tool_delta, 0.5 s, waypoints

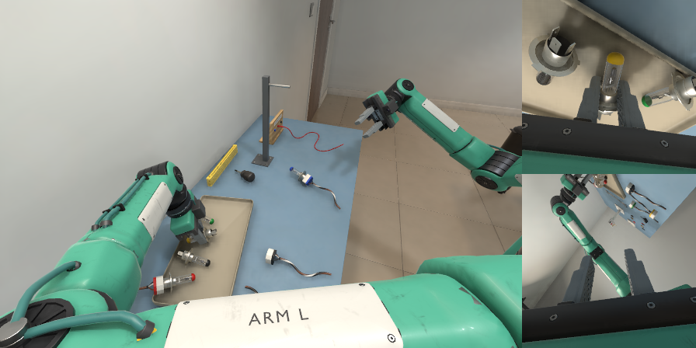R 301 341 654, -71 25 -66, 58 74 -34, 36. L -163 524 408, 24 97 9, -21 -4 98, 20. Camera 1353, -1 62 79, 100 1 0

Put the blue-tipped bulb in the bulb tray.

R500500500500500500500 L502500496500500500516
